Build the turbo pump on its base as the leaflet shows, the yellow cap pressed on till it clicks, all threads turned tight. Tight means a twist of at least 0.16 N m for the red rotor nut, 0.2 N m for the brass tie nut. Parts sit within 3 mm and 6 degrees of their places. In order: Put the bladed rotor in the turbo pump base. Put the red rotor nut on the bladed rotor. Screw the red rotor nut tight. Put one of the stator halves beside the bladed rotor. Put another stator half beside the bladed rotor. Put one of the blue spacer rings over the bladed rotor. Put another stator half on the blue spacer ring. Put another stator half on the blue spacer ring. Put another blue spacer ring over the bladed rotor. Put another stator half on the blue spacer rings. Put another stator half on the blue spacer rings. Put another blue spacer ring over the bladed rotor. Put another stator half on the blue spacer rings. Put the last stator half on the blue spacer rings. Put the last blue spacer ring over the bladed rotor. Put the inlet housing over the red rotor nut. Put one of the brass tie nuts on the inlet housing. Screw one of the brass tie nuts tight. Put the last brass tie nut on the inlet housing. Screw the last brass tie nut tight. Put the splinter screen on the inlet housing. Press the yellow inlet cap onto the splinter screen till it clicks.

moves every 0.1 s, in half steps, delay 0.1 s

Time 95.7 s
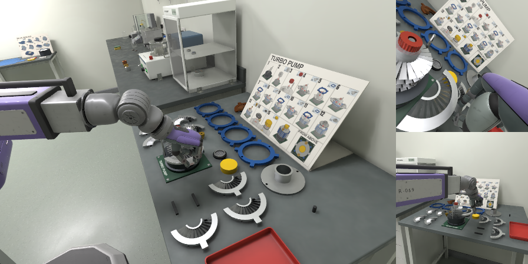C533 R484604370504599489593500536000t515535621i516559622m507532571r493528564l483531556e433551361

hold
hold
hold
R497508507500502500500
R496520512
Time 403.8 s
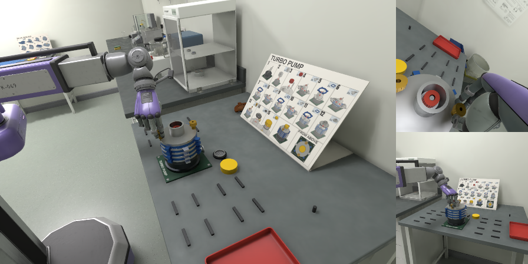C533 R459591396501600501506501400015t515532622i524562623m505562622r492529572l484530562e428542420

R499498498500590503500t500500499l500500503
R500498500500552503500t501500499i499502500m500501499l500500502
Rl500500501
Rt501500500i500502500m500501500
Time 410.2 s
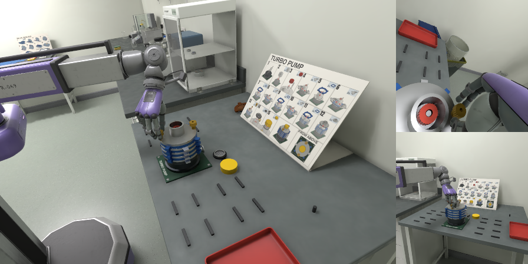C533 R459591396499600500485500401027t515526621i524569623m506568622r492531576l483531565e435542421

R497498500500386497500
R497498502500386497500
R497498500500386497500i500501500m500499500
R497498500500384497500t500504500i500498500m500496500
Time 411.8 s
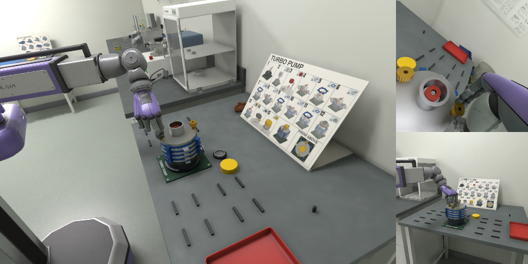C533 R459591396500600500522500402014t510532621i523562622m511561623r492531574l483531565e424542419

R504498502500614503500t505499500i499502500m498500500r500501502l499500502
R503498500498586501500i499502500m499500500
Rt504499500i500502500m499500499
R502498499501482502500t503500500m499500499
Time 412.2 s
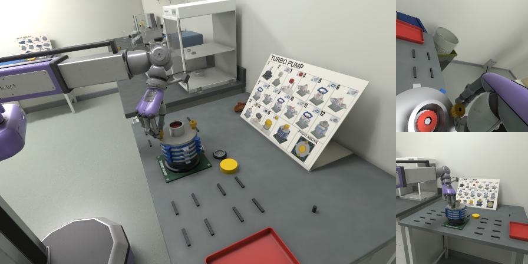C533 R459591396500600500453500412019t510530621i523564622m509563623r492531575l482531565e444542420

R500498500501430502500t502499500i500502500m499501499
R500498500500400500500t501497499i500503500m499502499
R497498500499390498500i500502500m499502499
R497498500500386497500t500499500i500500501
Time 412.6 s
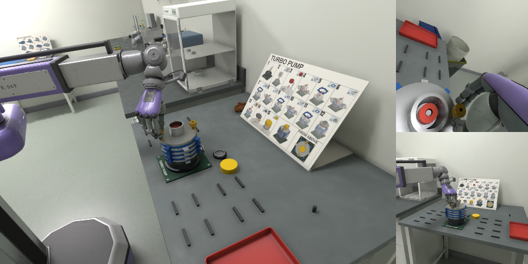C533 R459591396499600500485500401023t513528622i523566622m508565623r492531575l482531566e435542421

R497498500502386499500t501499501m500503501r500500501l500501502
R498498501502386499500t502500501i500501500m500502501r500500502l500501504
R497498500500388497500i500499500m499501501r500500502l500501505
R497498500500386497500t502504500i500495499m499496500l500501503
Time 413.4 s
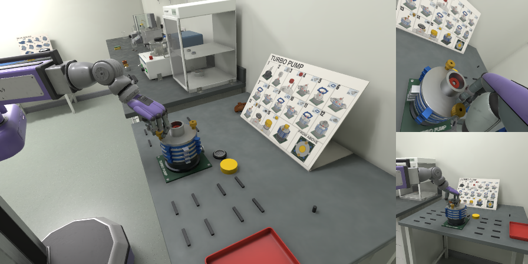C533 R459591396499600499597501476020t515529622i524564623m506564623r492531578l482532570e407542401

R498502501502570499500t503527489i498486496m499489494r500499496l501499497
R498500501500602500500t503528487i498485495m499487493l502499496
R500500500500614500500t504530486i497483495m499486493r500499496
R502498499500616500500t505531485i497481494m500484493r500499496l502500496
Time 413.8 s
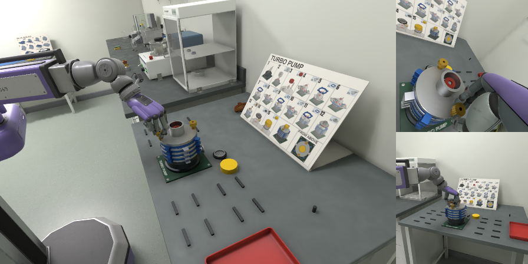C533 R459592396500600500584501445016t514532621i524563623m505562622r492531575l482531567e409542408

R502498499497616500500t507535481i496479493m500482491r500499496l501499496
R500498497498616501500t507534482i497480493m500483492r500499496l501499496
R502498499498616501500t506528487i497485495m499487494
R500498500500616503500t503513496i499493499m499494498r500500499l500501500
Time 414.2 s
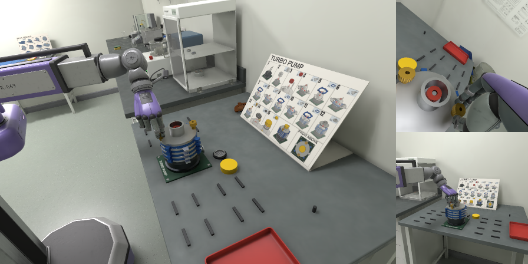C533 R459591396501600501522500402015t513532621i524562623m507562622r492530571l484530562e424542419

R500498500500614503500t501500500i499501500m499500500r500501502l500501502
R499498498500586503500t501499500i499501500
R499498498500542503500i499501500m500500499
Rt502500500i500501500m501500500
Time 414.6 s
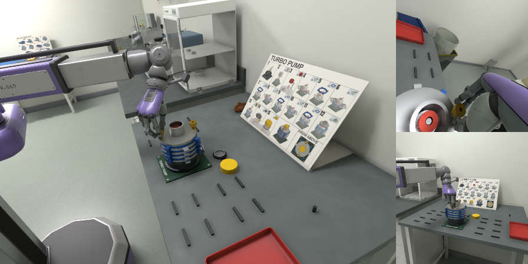C533 R459591396501600500453500412019t511530622i525563623m506564623r492530572l483531563e444542420

Rt502499500i500503500m501501500
Rt502495500i500506500m500505500r500500501l500500502
Rt503496500m500506500r499500502
R499500498500484500500m500504500r499501503l499500502
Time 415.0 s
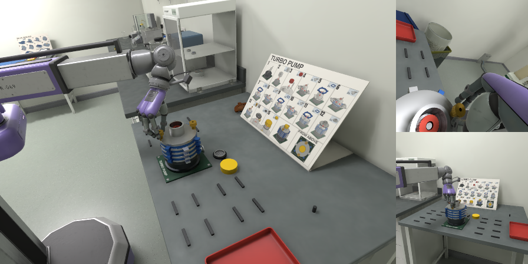C533 R459591396500600500449500414024t513527622i524566623m507566623r492530573l483531564e445542420

R499500498500446500500t501500500i499500500m500501500r499501503l499500503
R497500500500410500500m500499500r500501503
R498498501499390498500t500501500l500502505
R498496501500386497500
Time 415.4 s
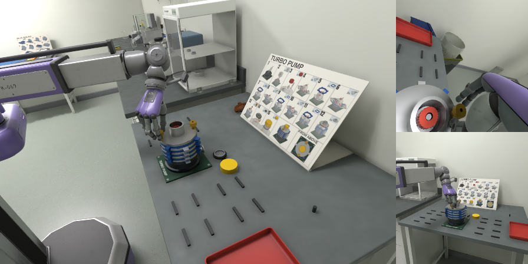C533 R459592396499600500477500403029t515525622i524569623m507570623r491531577l482531567e438542421

R498496501500386497500l500501503
R497498500500386497500
R497498500500386497500
R497498500500388497500t500503500i500497500m500498500
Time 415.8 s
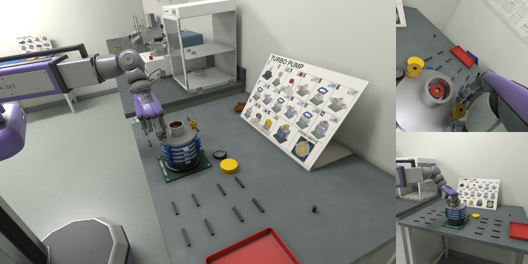C533 R459592396499600500552501414028t515526622i523569623m507569623r491532578l482532570e417542416

R497498500500386497500t500505500i500494500m500496500
R499498498500404497500i500494500m500496500
R500498497500442497500t500504500m500495500
R499498498502494499500t500504499m500499500
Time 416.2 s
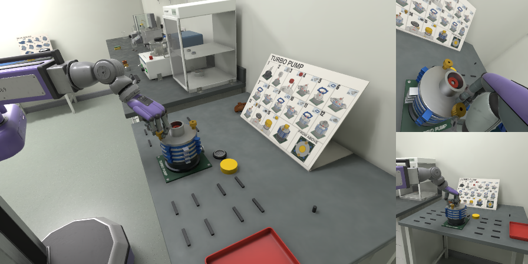C533 R459592396499600499596501471021t515529622i524565623m507566623r491532578l482532570e407542402

R498500501502550499500t502521492i498489497m499491496r500499497l501500498
R498500501502590499500t505535482i497481494m499484492r500499496l501499496
R500498500500610500500t506536480i497479493m499482491r500499496l502499496
R502498499500616500500t507536481i497478493m499482491r500499496l502499496
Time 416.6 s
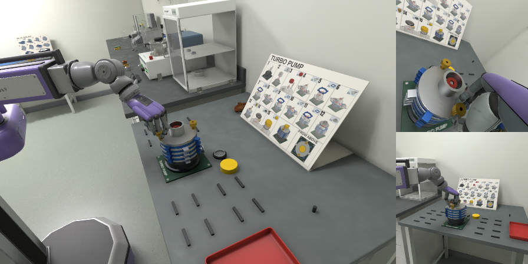C533 R459592396499600500591501459017t514531621i524563623m506563622r492531577l482532569e408542406

R502498499497616500500t507535481i496479493r500499496l502500496
R502498499497614500500t508533483i495482494m499483492r500499496l501499496
R500498497498614501500t510527488i496486496m500489496r500499496l501499496
R499498498500614503500t506516495i499491498m500494498r500500498l500500499
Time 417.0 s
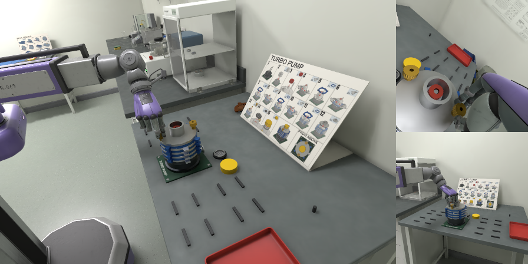C533 R459592396501600500529500404014t510532621i524562623m505562622r492530572l484531563e422542419

R502498499500614503500t502503499i501498499m500499499r500500501l500501502
R502498499500600503500t501500500i501500500m500501500r500501503
R502498499500558503500t502500500i500501500
R499498498501506502500t502500499i500501500m500500499
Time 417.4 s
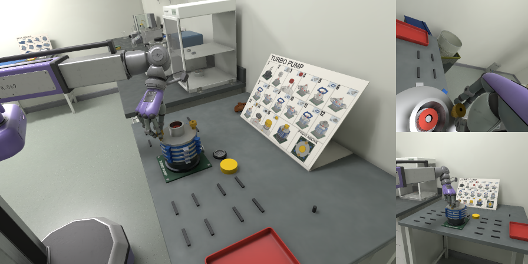C533 R459592396501600500456500410017t508530621i525562623m506564622r492530572l483531563e443542420

R497498500501450502500t502500499i500502500m500500499
R497498500501410502500t502497499i500505500m499503499
R498498501500390500500t504495500i499508500m500507500r500500502l499500503
R498498501500384500500t505496501i499505500m500507501l499501505
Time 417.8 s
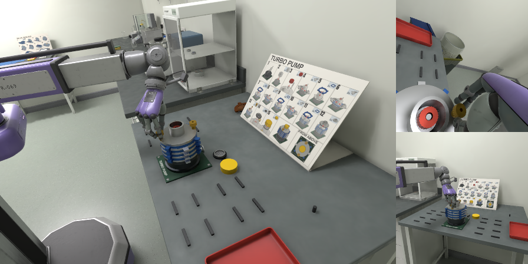C533 R459592396500600500476500403021t510528621i526564623m505565621r492530573l483531563e437542421

R497498500500384497500t504498501m501503501r499501503l499501506
R497498500500386497500t502500501i499500500l500501502
R497498500500386497500m501498501r500501502l500501502
R498498501500386497500t500503501i499496500m500499501r500500501l500501502
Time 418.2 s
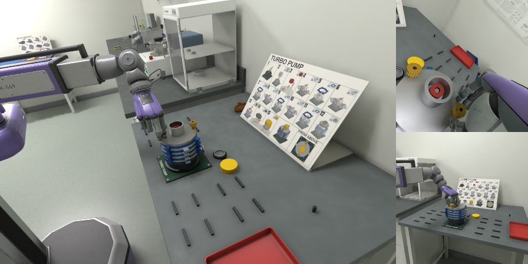C533 R459592396499600500551501414030t515525622i524569623m506571622r491531577l482532569e417542416

R499498498500386497500t500505500i500493500m500496500
R499496498500402497500t500505500m500495500
R500496497500442497500t500506500m500494500
R499498498502494499500i500499500m500495500
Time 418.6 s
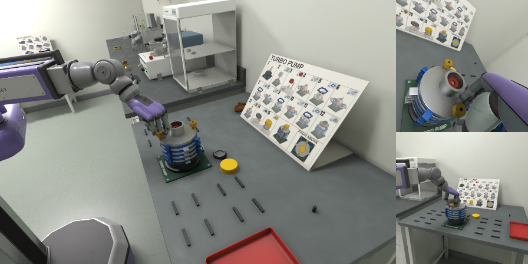C533 R459592396499600499596501471022t515529622i524564623m506567623r491531578l482532570e407542402

R499500498502550499500t501512496i499493499m500495498r500500498l501500500
R500500500502590499500t503525489i498486496m499490495r500499496l501499497
R500500500500610500500t504528486i497483495m499487493l501499496
R500498500500614500500t506526488i497485496m499488495r500499496l502499496
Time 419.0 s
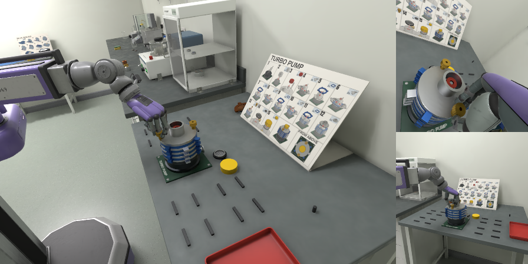C533 R459592396500600500587501451017t512531622i525563623m506563622r491531577l482532569e408542406

R502498499498616501500t510527488i496483495m500488495r500499496l502500496
R502498499498614501500r500499496l501500496
R502498499498614501500t512523491i496486496m500491497r500499496l501499496
R502498499498614501500t508513496i498493498m500495498r500500498l501500499
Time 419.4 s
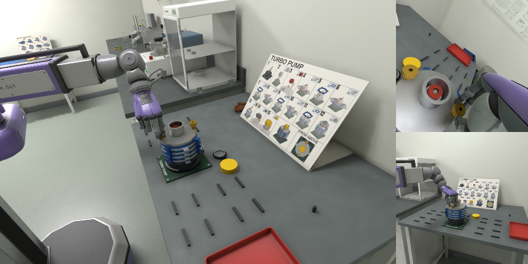C533 R459592396501600501529501404014t508532621i525561623m506562622r492530573l484531563e422542419

R500498500500614503500t502502500i500499500m500499500r500500502l500500502
R503498500500598503500t501500500i501500500m500501500
R503498500500560503500t502499500i500501500m500501500
R502498499t502499500m500501500
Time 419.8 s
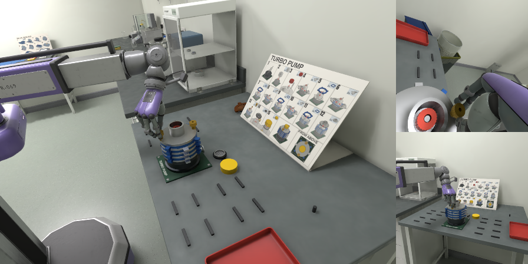C533 R459592396501600500457500410016t506531621i525563623m506562622r492530573l483531563e442542420

Ri500501500m500501499
Rt502496499i500504500m500504499
Rt505494500i499508500m500508500r500501502l500500503
Rt506495500i499506500l500500504
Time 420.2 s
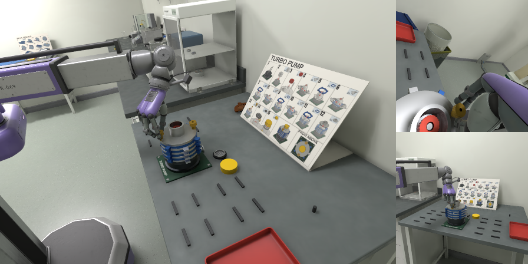C533 R459592396500600499448500415021t508529621i525564623m506565622r492530574l483531564e445542420

Rt505499501i499502500m500503501r500501503
Rt503498501i499503500m500503501l499500503
R498498501500496500500i499503500
R498488501500484500500t501498500l500501502
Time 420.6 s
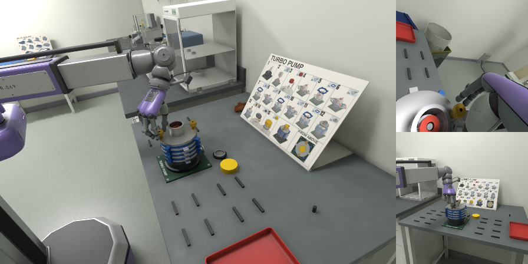C533 R459592396500600500448500414031t514525622i524570623m506572623r492531577l483531568e445542420

R499476498500470500500m501500500
R499468498500462500500l500501502
R497468500500460500500
R498476501500472500500
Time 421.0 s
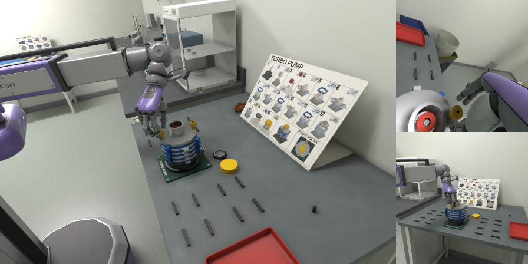C533 R459589396500600500460500408035t515523622i523572623m506573623r492531578l483531569e441539421

Rl500501501
R500496500
hold
hold
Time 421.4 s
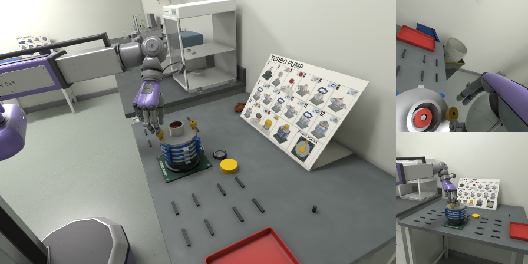C533 R459585396500600500475499403035t515523622i523572623m507573623r492531578l482532570e438537421

Rt500499500i500501499
Rt500494501i499508500m499494498
Rt500483502i497518499m498483490
Rt500475501i495526497m499473478
Rt500474499i495523495m500473474
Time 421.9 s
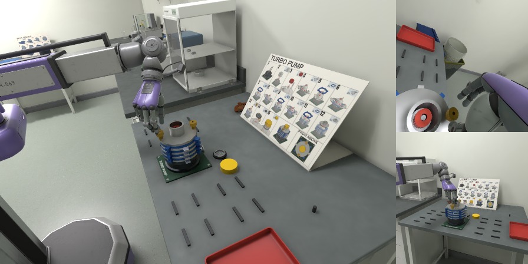C533 R459585396500600500475499403042t515516623i522581623m506566620r492531578l482532570e438536421

Ri495514496m501482479
hold
Rm501496493
Rm501498494
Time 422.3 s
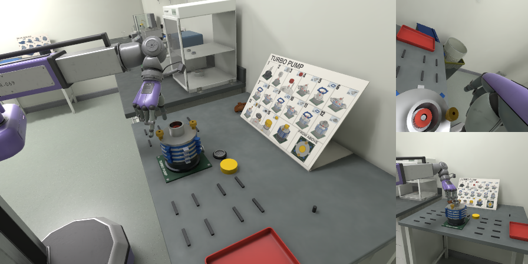C533 R459585396500600500475499403064t515491622i516603619m506538593r492531578l482532570e438536421

R497500500502484499500t501503500i500498501
R499500498502450499500t501506500i500494502
R497498500500418500500t500509500i499492503
R497498500500402500500t500510500i500490503
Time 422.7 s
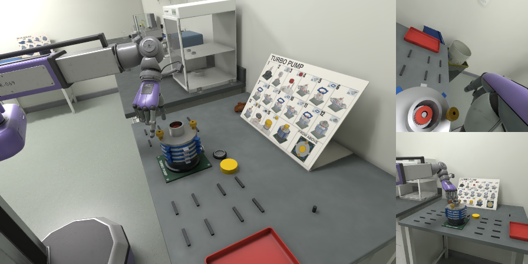C533 R460585396500600500488500401060t515494622i516601619m507537587r492531578l482532570e434537421

R497498500499400498500t500510497i500491499
R499498498500398497500t500511490i500490492
R499496498500398497500t500510487i500490486
R499496498500400497500t500509488i501490485
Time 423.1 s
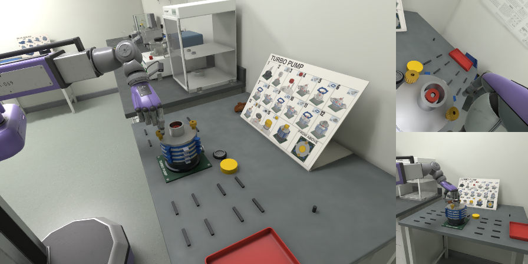C533 R459585396499600500552501415040t515507619i515588620m507536587r492531578l482532570e417537416

R499498498500412497500t501509492i502490491
R498504497500448497500t501506496i501496496
R499508498t501505497i501497499
R499510498502496499500t500504498i500496500
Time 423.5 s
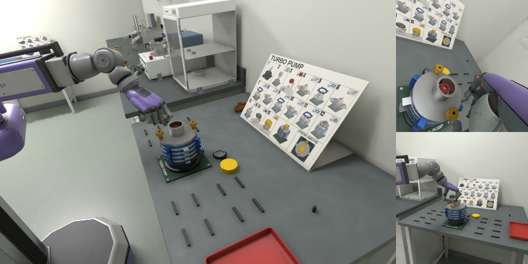C533 R459586396499600500589500455023t516518606i517576605m507536587r492531578l482532570e408537406

R497512500t500505499i501494498m500499499r500500499l501500500
R497512500t500501500i500499500m499500500r499500500l500500501
R498512501i500500501
R500512500t500500499i499501501
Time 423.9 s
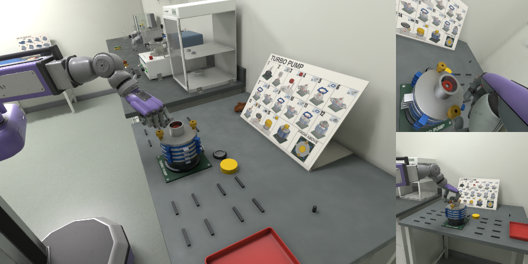C533 R459588396500600500590500457016t517523605i517572604m506536587r491531578l482532570e407539405

R499512498t500500499
R499510498
R499510498m501500500
R499512498
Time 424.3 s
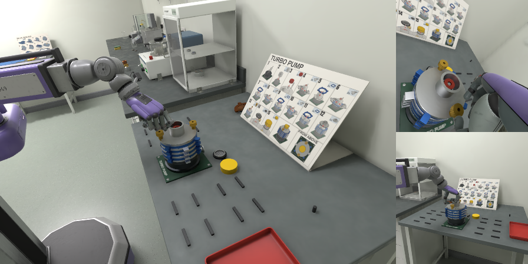C533 R459590396500600500590500456017t517523604i517573605m506536587r491531578l481532571e407541405

R497512500t500502500i500497500
R497512500t501506500i501494500
R500510500t501509500i501491499
R500504500500502500500t501510500i502490499
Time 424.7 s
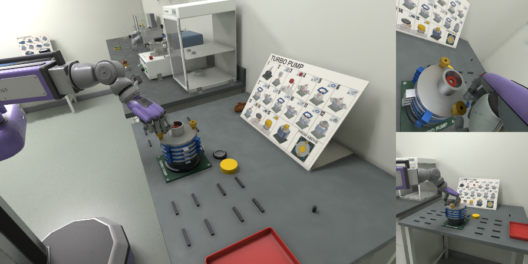C533 R459593396500600500590500456014t517525604i517571605m507536587r491531578l481532571e407543405

Rt500508500i501495499
R499498498500502500500t500501499i500498499l501500500
R500500500500502500500t501507495i502488493m500499497r501499497l501500498
Rt501515490i504480487m500498496r501499496l502499496
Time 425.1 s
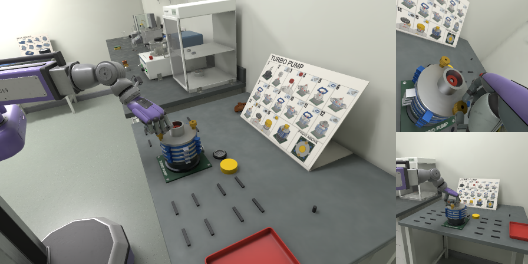C533 R459593396500600500590500455006t518530605i518566606m507536587r491531578l481532571e407544405

Rt502520488i505478485m500498496r501499496
Ri504482488m500498496r500499496l502500496
Rt503525485i505479486m500498496r500499496l502500496
R498500501500502500500m500498496r500499496
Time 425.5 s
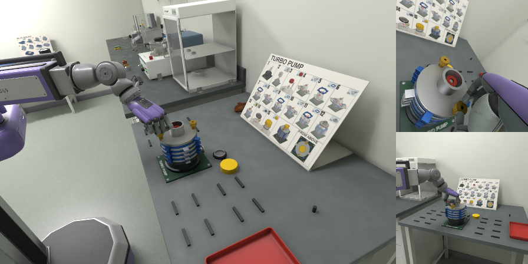C533 R459594395500600500589500455004t518530605i519562603m507534583r492530575l483531567e407544405

R498502501500512500500i505478486m500499496r500499496l501499496
R499502498500528500500t503524484i505478485m500499496r500499496l500499496
R499502498500538500500m500499496r500499496
R497502500500542500500m500499496r500499496l500500497
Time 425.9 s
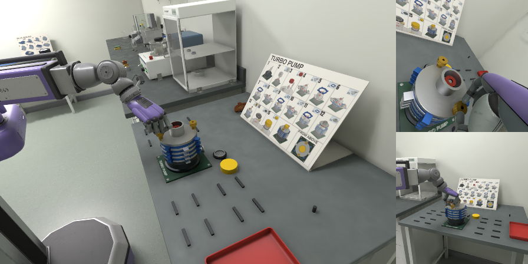C533 R459593396500600501585500448002t517531605i519563604m507532577r492529570l484530561e408543407

R498502501500542500500t504524483m500500496r500500496
R497502500500542500500
R499502498498542501500
R499502498500542503500m500500497r500500497l500501499
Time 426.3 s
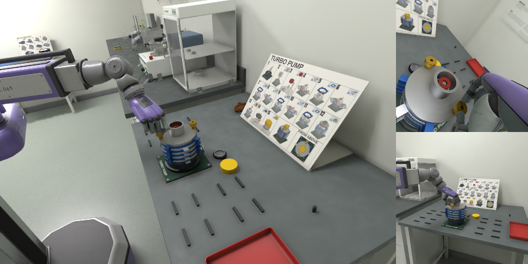C533 R459593396501600501570500429001t516531606i519563604m507532573r492528566l483530558e412543412

R499504498501544502500
R499504498500544500500
R499504498500544500500
R499504498500542500500
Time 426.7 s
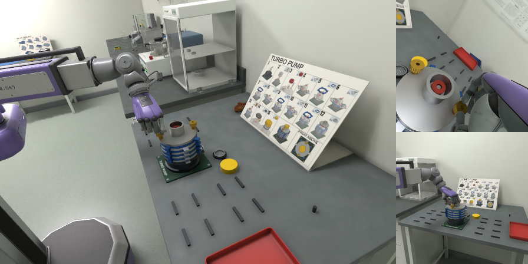C533 R459593396500600500545500411001t516531606i519563604m507532570r492528564l483531556e418543417

R499504498501542502500
R497504500501542502500
R497502500501536502500
R497502500500526500500t506524482i504478486m500501500r499501499l501500501
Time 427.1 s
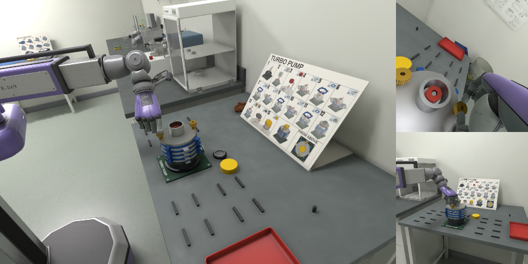C533 R459593396500600501519501402001t515531606i519563604m507532570r492528564l483531556e425543420

R496502498500518500500
R496504498500516500500
R496504498501516502500
R499504498501516502500
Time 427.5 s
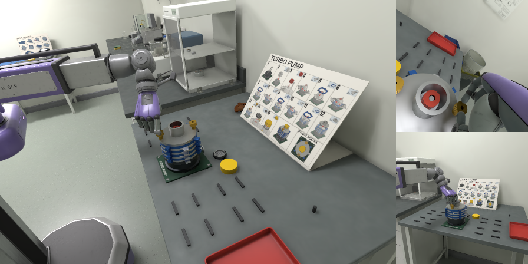C533 R459593396501600500506500400001t515531606i519563604m507533570r492529564l483531556e428543421

R499504498500516500500
R497504500500516500500
R496504498500516500500
R496504498501516502500t507524481
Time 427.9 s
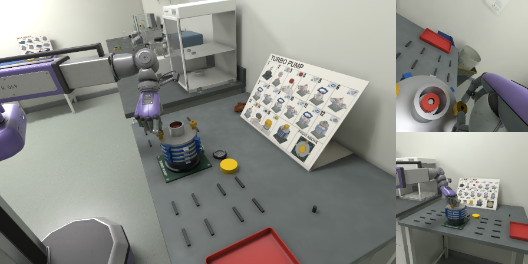C533 R459593396501600500497500400001t515531606i519563605m507533570r492529564l483531556e431543421

R496504498501516502500
R496504498501516502500
R496504498500516500500
R496504498500516500500
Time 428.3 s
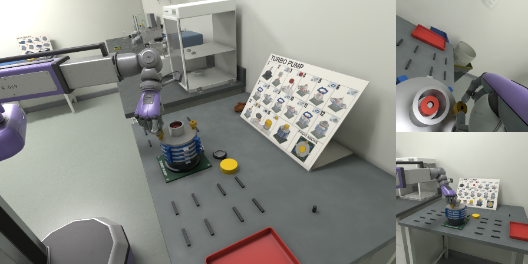C533 R459593396500600500487500401001t515531606i519563605m507533570r492529564l483531556e434543422

R496504498500516500500
R496504498503516500500
R496504498503516500500
R496504498500516500500
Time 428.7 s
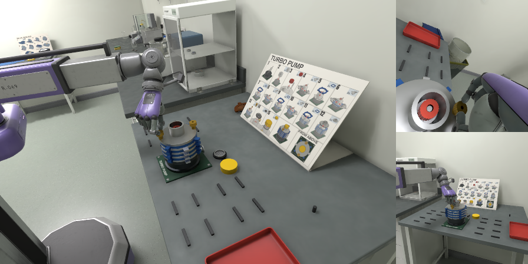C533 R459593396500600500478500402001t515531606i519563605m507533570r492529564l483531556e436543422

R496504498500516500500t508524480i504478487
R496504498500518500500
R496504498501518502500
R498504497501516502500
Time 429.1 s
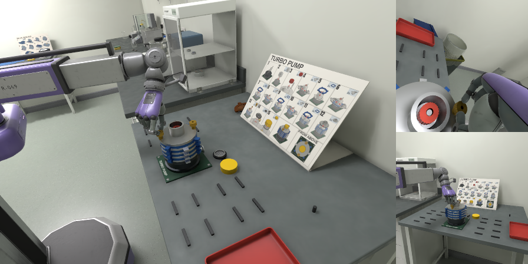C533 R459593396501600500470500405001t516532606i519563605m507533570r492529564l483531556e439543421

R496504498502516499500
R499498498500498500500
R499498498500492500500
hold
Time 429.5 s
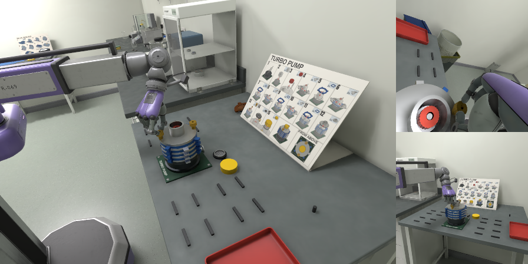C533 R459593396500600500464500407001t517532606i519563605m507533570r492529564l483531556e440543421

hold
hold
R498500497500500500500t504517490i503485492r500500499
R498500497500498500500t500503498i500497499r500500499l500500501
R500500497500496500500t499499500i499501500r499500500l499500500
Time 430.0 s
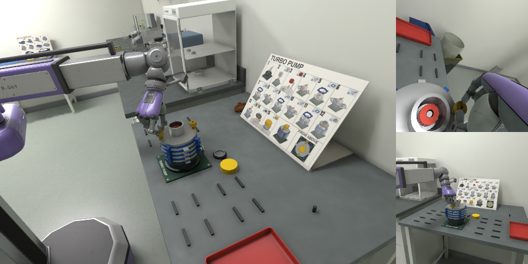C533 R459593397500600499467499405001t519532605i519563606m507533570r492529564l483531556e439543422

Ri498502500r499500500l501500500
R499500498500496500500t500499500i499502501r500501500l501500500
R499500498502496499500t500498500i499503501r501500500l501500500
Rt500495500i499505501
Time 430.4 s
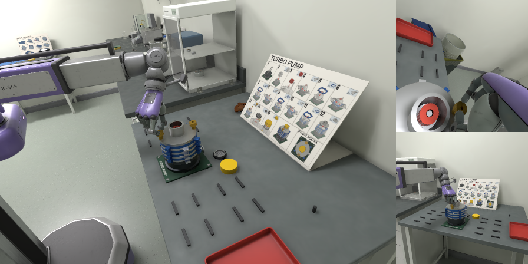C533 R459593396500600499470499405003t518531605i519564606m507533570r491529565l483531556e439543422

R499500498500498500500t499493499i498509500m500501507r500500503l500499505
Rt499493500i499508499m500502509r499501506l500500509
Rt499496499i500504499m500502509l500499508
Ri500500499m499502508l500501508
